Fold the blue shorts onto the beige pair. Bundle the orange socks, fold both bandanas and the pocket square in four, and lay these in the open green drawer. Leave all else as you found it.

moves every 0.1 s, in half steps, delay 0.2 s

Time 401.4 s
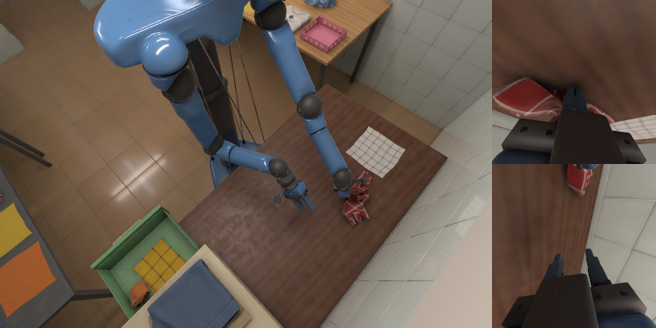C565 R543767318552567447567429477044e442740386 L596805344530595497511500599002e545705404

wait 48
R504502500 L500490502500494500500
R510506501 L500480504500486504500
R522512504 L500470506498480506500
R533516508502500500500 L505460508499476508500
R537520507 L503462512499474508500
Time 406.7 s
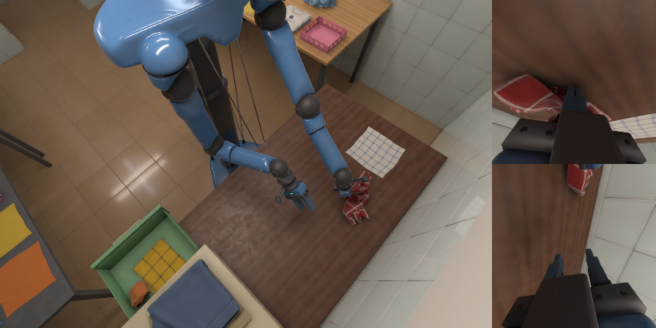C565 R544768318552567447567429477044e444740385 L596802345529596499504500600002e543710407

R532518506500500500500 L505466510498474506500
R522512504 L503480510496472502500
R512508505 L504486506492470501500
R510506503 L504490506492470501500
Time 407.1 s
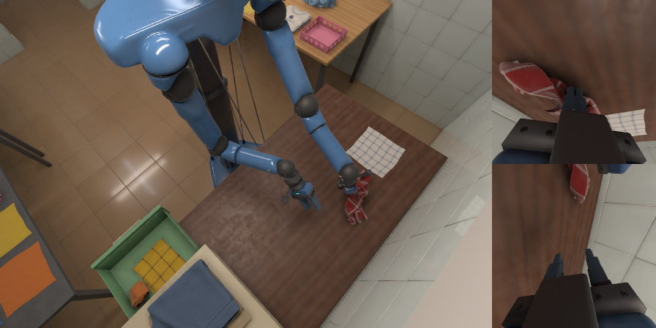C565 R552773319552567447567429476044e449739383 L597795347524597502485501599002e543713410

R512506503498500500500 L505488508492470501500
R514508503 L505490508492470501500
R514508505 L507492510492470503500
R514508505498498498500 L509488509492470503500
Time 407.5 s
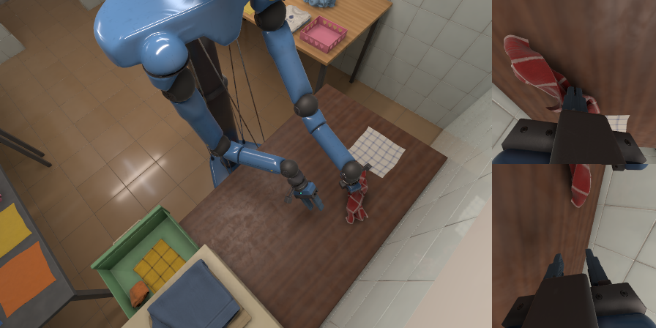C565 R554774320552567447567429477044e451739383 L598792348523597502462507592002e543715413

R514508503 L509488509492470501500
R514508503 L509490511492470501500
R514510505 L509490513492470501500
R517510507 L509488513492472501500
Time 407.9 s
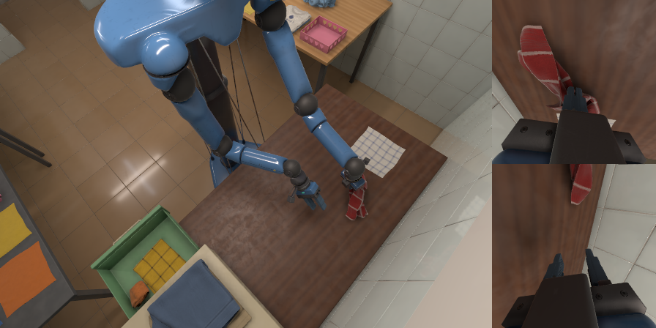C565 R558776320553566446566429478044e453738382 L600790350522598501442512581002e544716415

R517510507498500500500 L511488513492472501500
R516510505 L511490513492470501500
R516510505 L511490515492470501500
R518512505500498500500 L513488515492470501500
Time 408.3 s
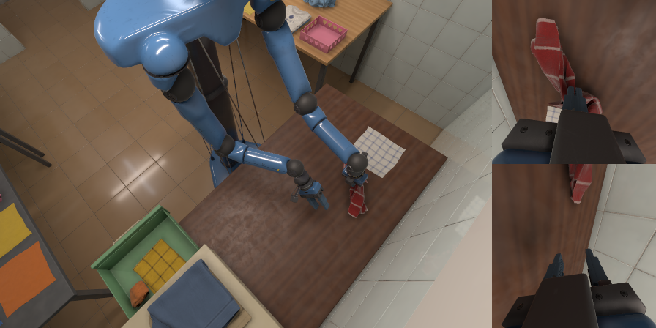C565 R561779322553565446567429478044e456737382 L602788353521598499426517565002e544719418

R519512507 L513488515492470501500
R519510507 L513488515492470501500
R519512507498500500500 L513488515492470501500
R518512505 L513488515492470503500
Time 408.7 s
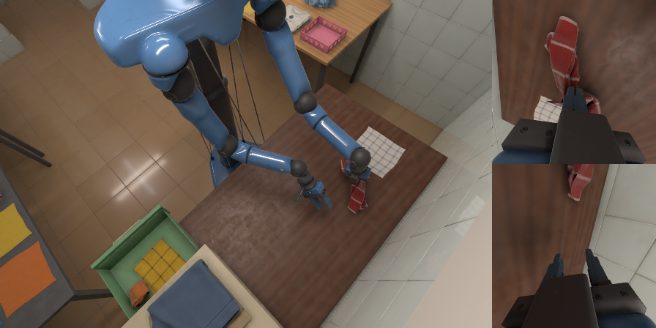C565 R565781323553565446567428479044e460736381 L605785356521598498413520545002e544720421

R519512507 L513488517492472503500
R516510505 L511490515494478500500
R512506503 L507494510496484500500
R504502502498498500500 L502498504498490500500
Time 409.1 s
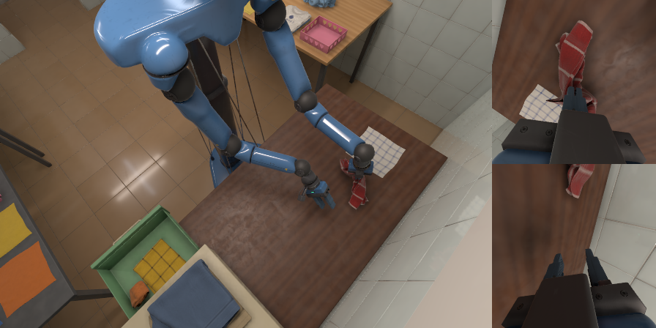C565 R570784324553565446567428480044e464735381 L608783360520598497405520524002e545721423

L500498502
R498500500500500500500 L500498500
R500500500
hold
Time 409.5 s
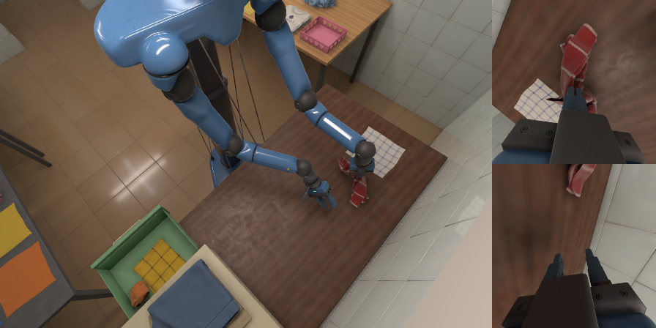C565 R571785324554564445567428481044e464734381 L609782361520598496404521518002e545722424

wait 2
R500498500
Re498508500 Le498508502
Re496516500 L500498500e498516502
R498498500e496520500 Le500520502
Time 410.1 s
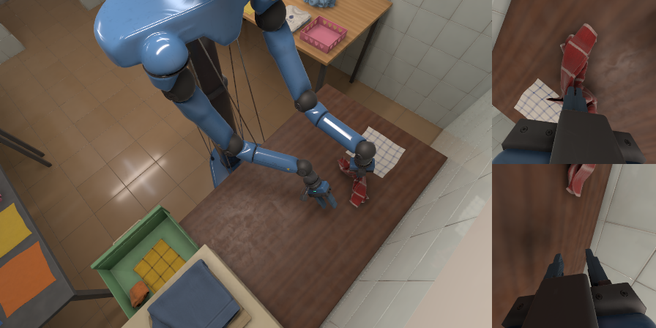C565 R571785324553565445567428481044e464735381 L609782361520598496404521518002e545722424

Re496524500 Le500522502
Re496528500 L500496500e498528502
Re498534500 Le500532500
Re498536500 Le502534500
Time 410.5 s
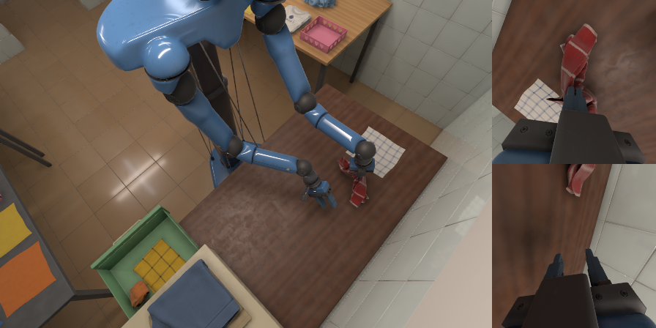C565 R571785324553565445567428481044e463740381 L609782361520598496404521518002e545727424

Re500538500 Le502536498
Re500540500 Le502538498
Re502542500 L500500500500500500500e502540498
Re502542500 Le504538496
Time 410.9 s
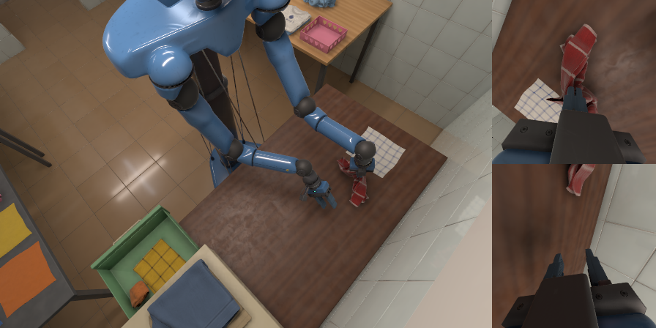C565 R571785324553565446567428480044e463749381 L609782361521598496404521518002e545735423

Re504540498 L500498500e504536496
Re506538498 Le506534496
Re506538498 Le506534494
Re506538498 Le506534494
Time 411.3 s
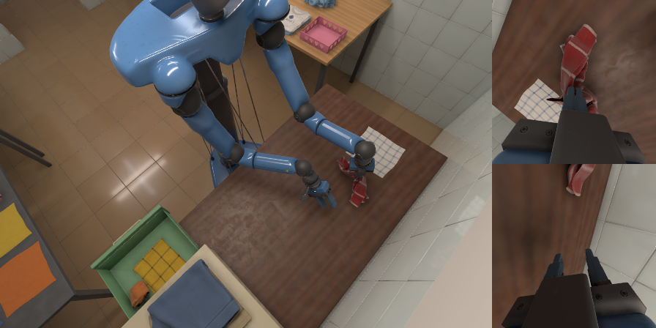C565 R571785324553565446567428481044e464758381 L609782361521598496404521518002e546743422

R500500500e508536497 Le506532494
Re508532497 Le506528494
Re506528498 L500500500e506524494
R500500500e506522498 Le504520496
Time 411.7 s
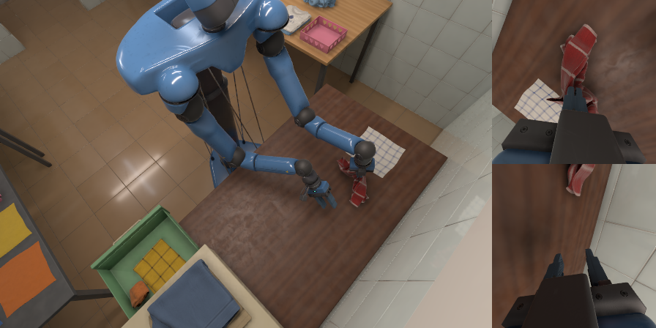C565 R571785324553565446567428481044e465766380 L609782361521598496404521518002e548750421

Re504518498 Le504516498
Re504514500 Le502512498
hold
L500500500
